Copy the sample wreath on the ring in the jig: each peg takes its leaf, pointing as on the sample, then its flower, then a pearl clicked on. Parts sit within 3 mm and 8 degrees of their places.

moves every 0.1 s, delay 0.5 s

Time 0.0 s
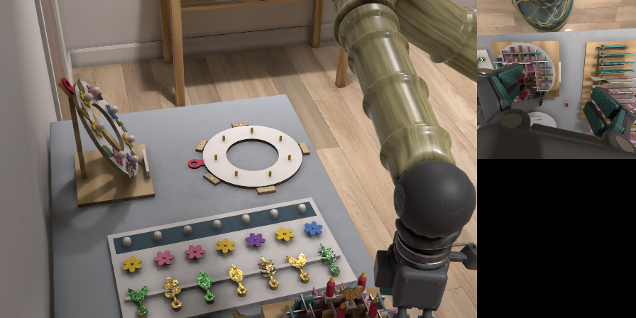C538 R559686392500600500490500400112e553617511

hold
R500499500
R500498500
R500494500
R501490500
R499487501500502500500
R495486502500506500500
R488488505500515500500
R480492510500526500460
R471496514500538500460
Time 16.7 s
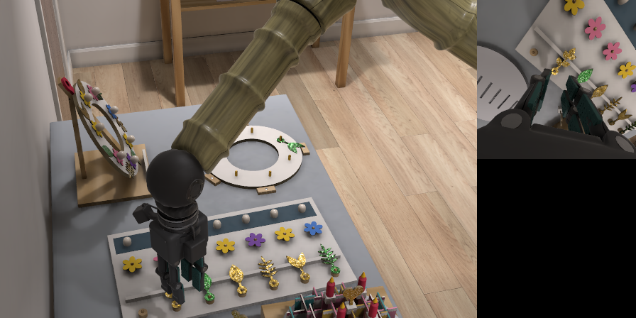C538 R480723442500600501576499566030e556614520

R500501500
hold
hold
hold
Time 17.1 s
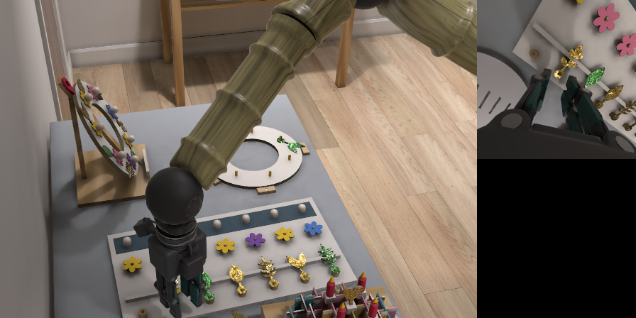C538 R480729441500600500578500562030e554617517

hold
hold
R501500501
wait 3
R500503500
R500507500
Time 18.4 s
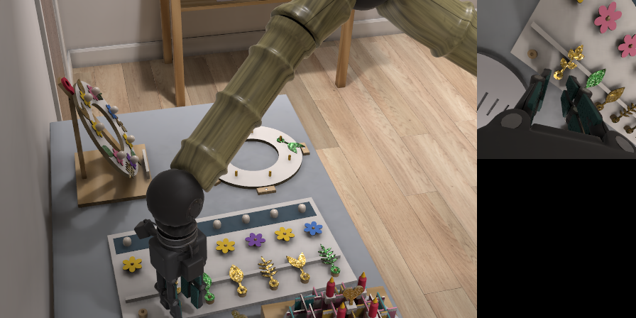C538 R480730441500600500578500563030e553617517

hold
R500500500500500500483
hold
hold
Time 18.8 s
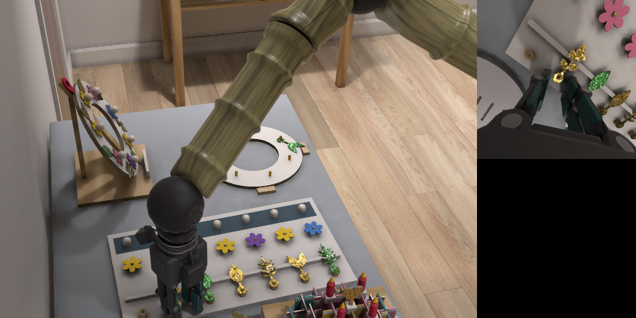C538 R480734441500600500578500563030e552619517

hold
hold
R500500500500500500496
hold
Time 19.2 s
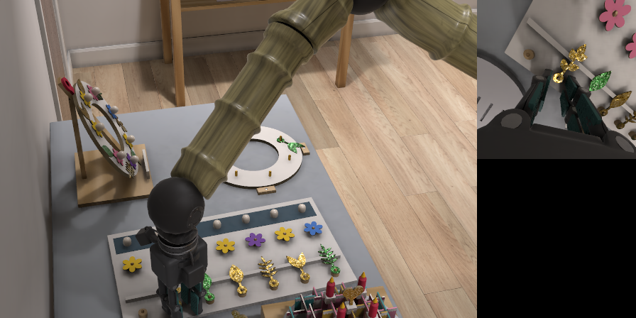C538 R480734441500600500578500563019e552619517

hold
R500497500
R500493500
R500484499
R500477500
R501471504500502500500
R503471510500504499500
R505477523500508499500
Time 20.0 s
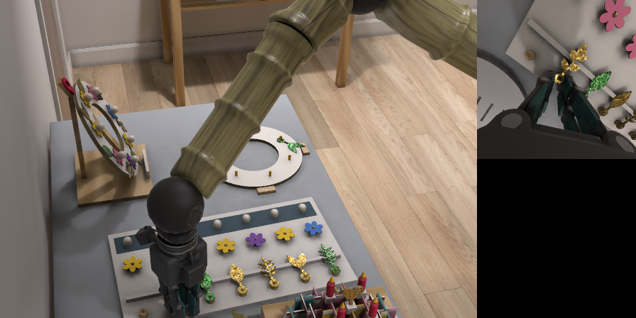C538 R480733442500600500578500563016e552619517

R508487537501513500500
R511494552500518500500
R514497560500521500500
R515499565500523500500
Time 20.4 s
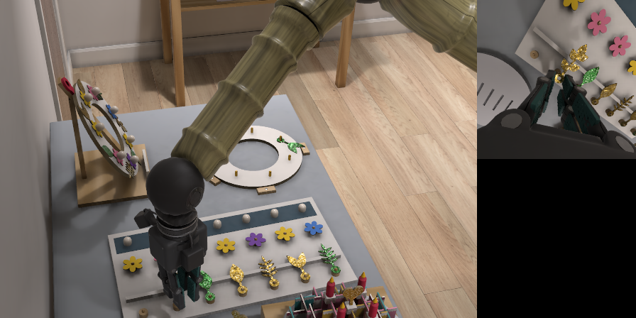C538 R480723443499600500579500561016e555615519

R515499565501524499500e527483532
R515499565501524499500e527485530
R515499566501523500500e528487531
R515499566500523500500e528489531
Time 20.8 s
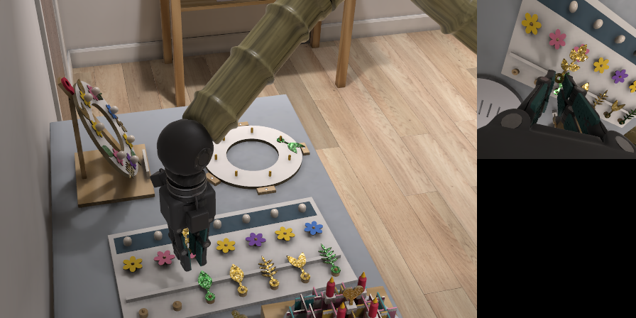C538 R484718461499600500590500543016e562608529

R515499566500524500500
R515499566501524500500
R515499566501524499500
R515499566501523499500
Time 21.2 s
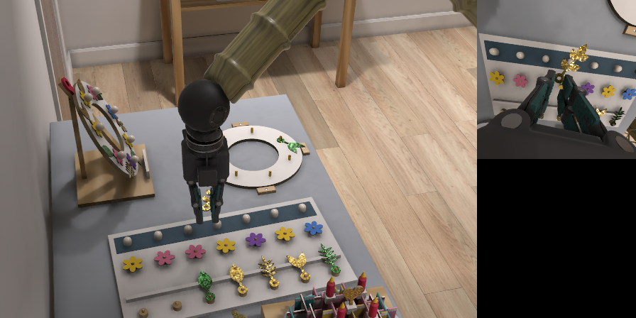C538 R490718489500600500600500508016e574601545

R514499566501523500500
R514499566501523500500
R515500565501524500500
R514502563501523500500
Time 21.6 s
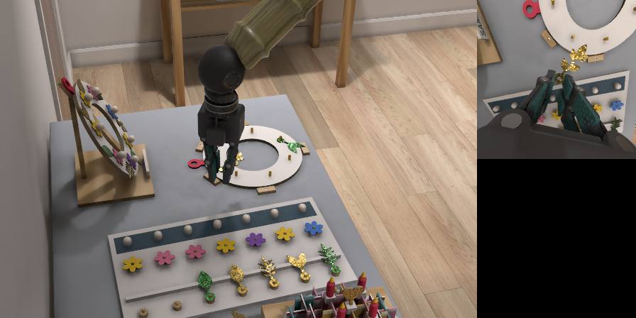C538 R496718518499600500596501473016e586597559

R513505561501521500500
R511509550501517499500
R508515536501513499500
R504519520502508500500
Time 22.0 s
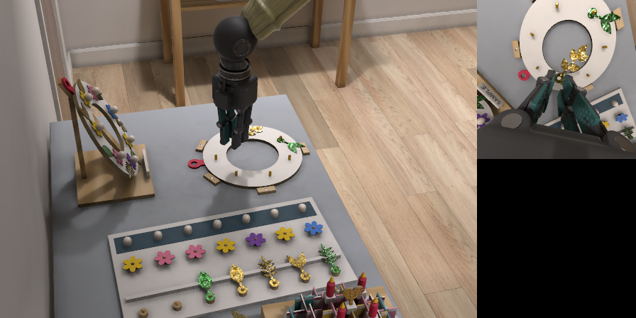C538 R502718546499600499581500441016e598595570

R501520509
R500517502501501500500
R500513500
R500508499
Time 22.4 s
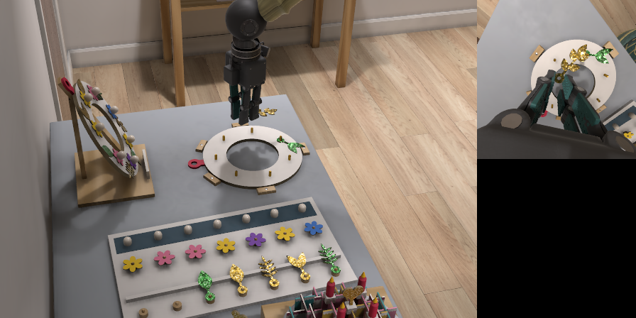C538 R507721570500600499561499421016e605597579

R500504499
hold
hold
hold
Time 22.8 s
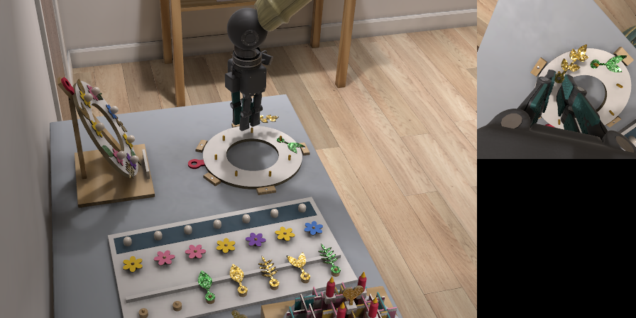C538 R507729574500600501556500417016e603600580

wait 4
R500501499
R501503499
R501505499
R501505500
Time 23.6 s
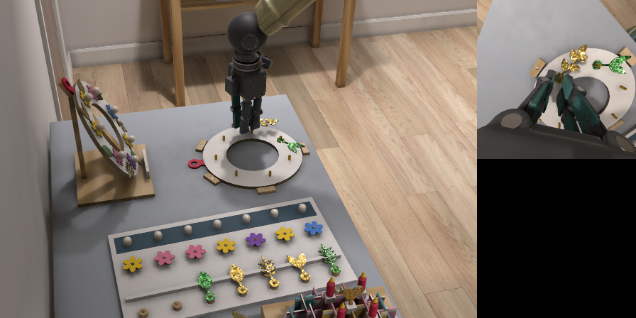C538 R507731574500600501556501417016e602600580

R500505500
R500505499
R500504499
R500499499
R500497500
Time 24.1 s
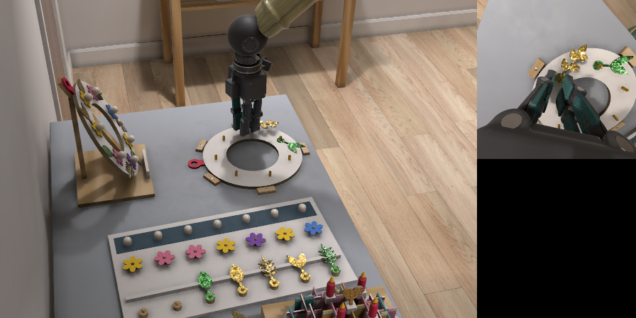C538 R507732574500600501556501417016e601601580

hold
hold
hold
hold
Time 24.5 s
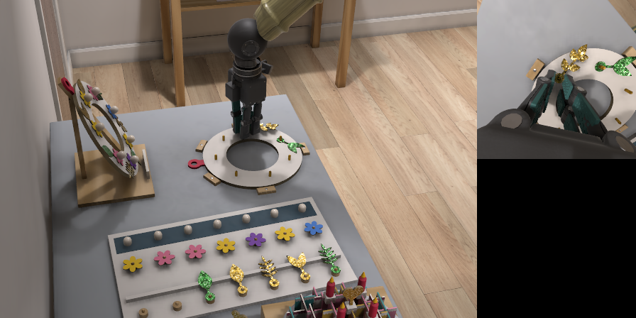C538 R507734574500600501556501417016e600602580

R501497499
R500495499
R500494500
R500494500
R500496499
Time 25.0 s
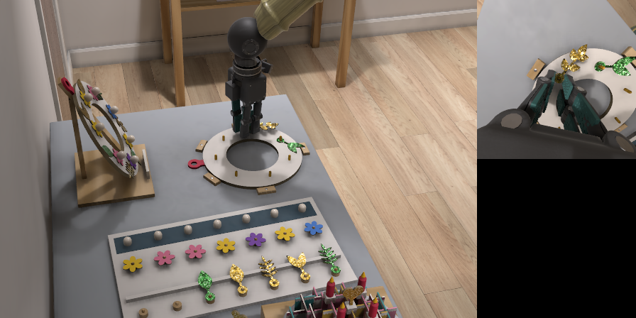C538 R507734574500600501556501417016e601602580

R500497499
hold
hold
hold
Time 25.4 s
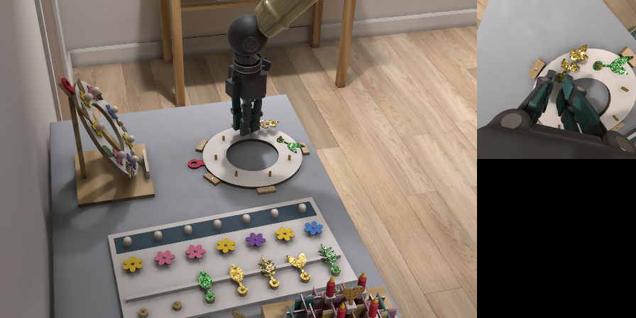C538 R507732574500600501556501417016e601601580

R500501500
R500503499
R500504499
R500505500
R500505500
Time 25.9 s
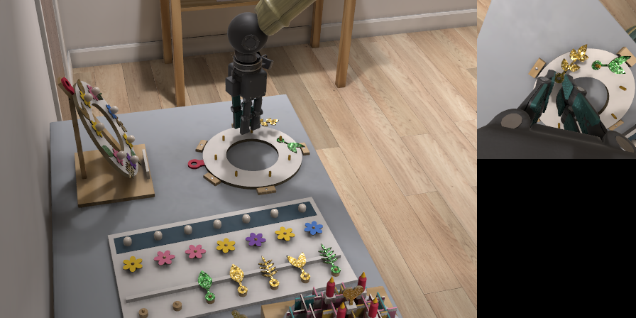C538 R507731574500600501556501417016e602600580

R500505500
R500504499
R501503499
hold
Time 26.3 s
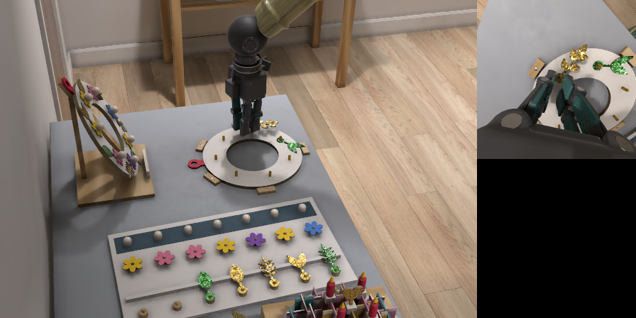C538 R507732574500600501556501417016e601601580

hold
hold
R500500500500500500510
R500500500500500500508
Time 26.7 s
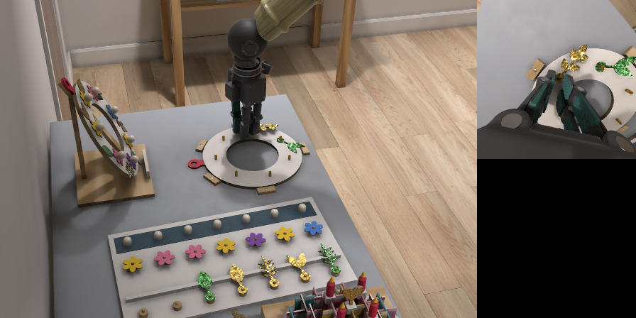C538 R507735574500600501556501417016e600602580

hold
R500499499
hold
hold
hold
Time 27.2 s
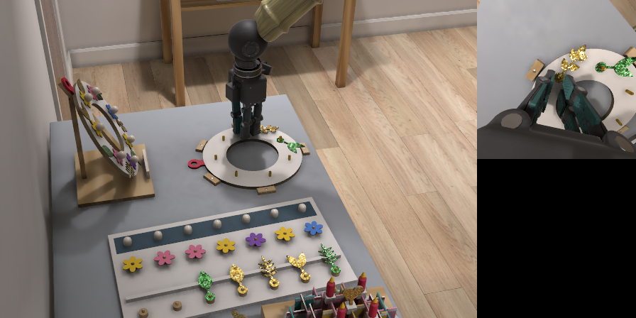C538 R507735574500600501556501417024e600602580

R500497500
R500493499500500500506
R500484499
R500475499
R501469496500499500500
R504469490500497500500
R508476477500493500500
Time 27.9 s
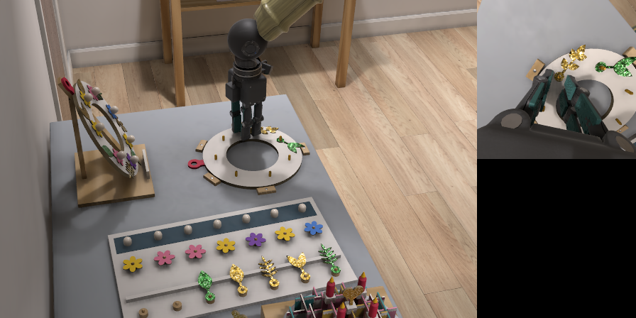C538 R507734574500600501556500417024e600602580

R513485463500488500500
R517493450500484499500
R521497441500482499500
R523500437500481500500
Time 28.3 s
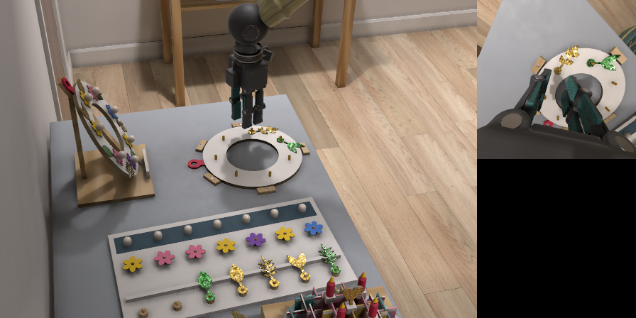C538 R508724573500600500557500418030e605598579

R523500436499480500500
R523499436499479499500
R522500435499479499500
R523500435499480500500
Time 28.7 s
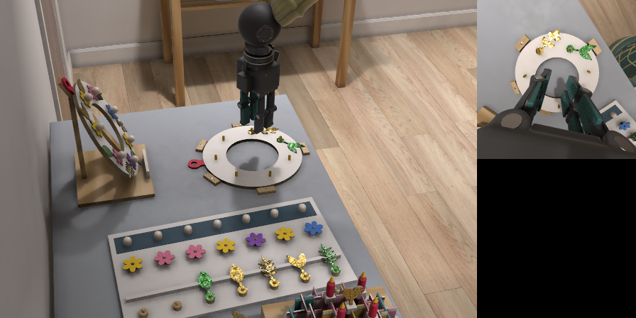C538 R514718556500600501572501430030e609592576

R523500435499480500500
R523500435499480500500
R523501435499480499500
R523501435499480499500
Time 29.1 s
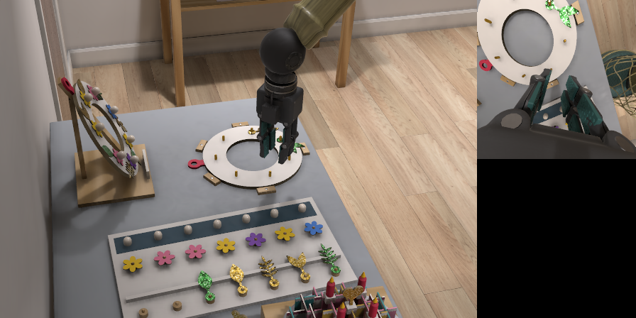C538 R525718529500600501589501455030e609586569

R522500435499479499500
R522502437499480499500
R521505440498482500500
R517510451498485500500
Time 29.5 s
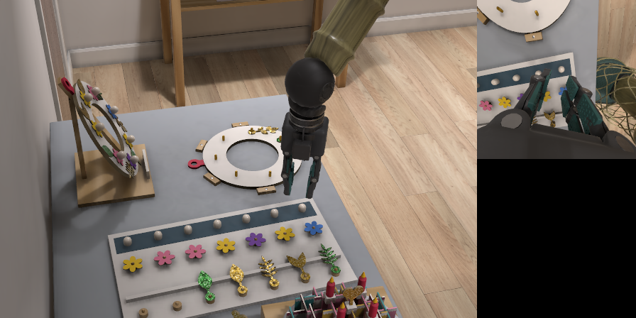C538 R535718502499600501599501483030e606581558

R512513464499489500500
R507517479499493499500
R503518490
R501515497
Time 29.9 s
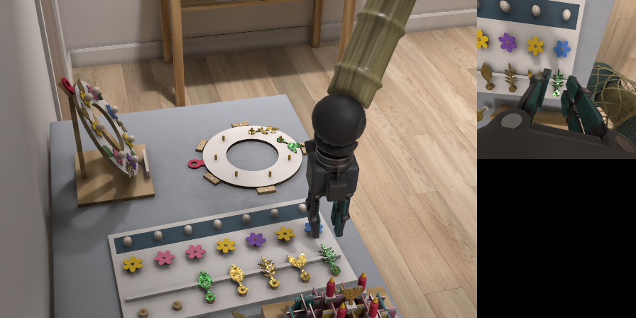C538 R545719475500600502599500513030e599579544

R500512500
R500507500
R500503500
R500501500
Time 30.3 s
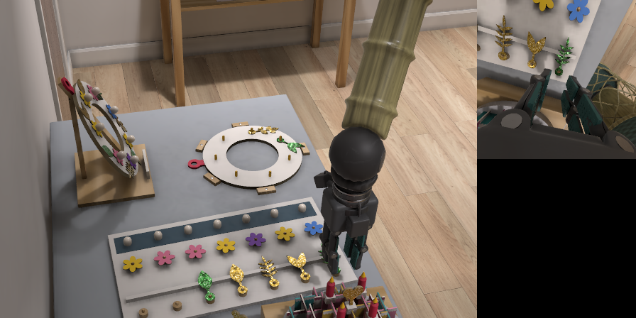C538 R550725462500600501596500528030e591580532

hold
hold
hold
R501504501
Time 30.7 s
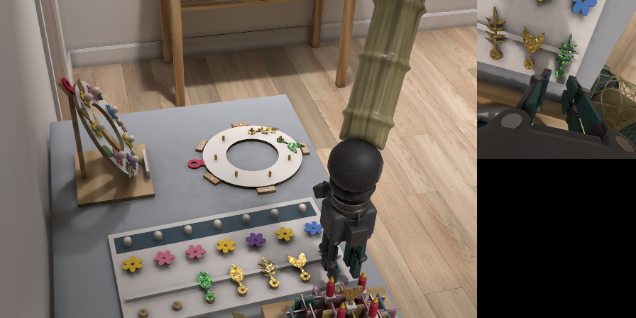C538 R550729461500600501596500527030e588582530

R501508502
R500509501
R500508501
R500507500
R500504500
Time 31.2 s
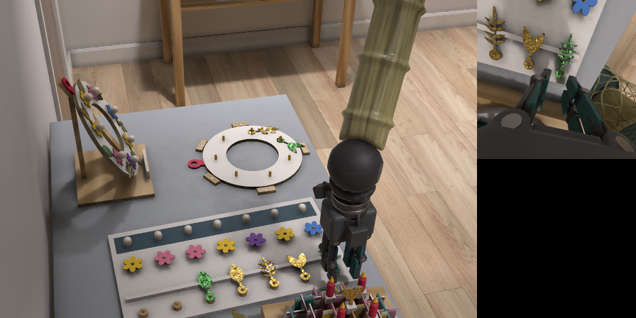C538 R550730462500600500596500527030e587582530

R500502500
hold
R500500500500500500484
hold
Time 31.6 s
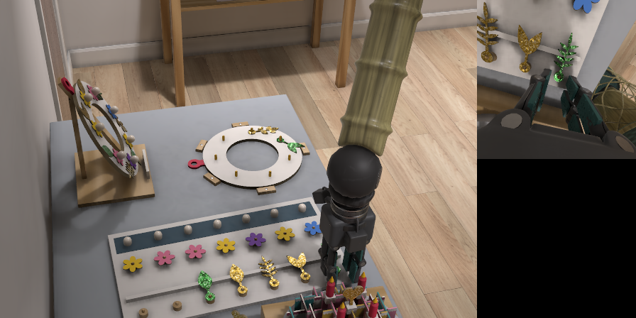C538 R550734462500600500596500527030e586583528

hold
hold
hold
R500500500500500500496
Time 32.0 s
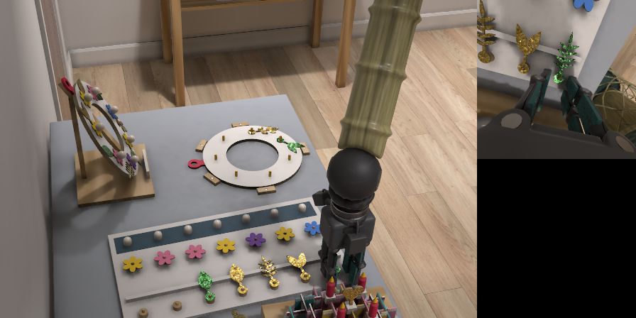C538 R550735462500600500596500527030e585583527

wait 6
R501498500
R500493500
R500483500
R499474501
R497469505500501500500
R493470512500502500500
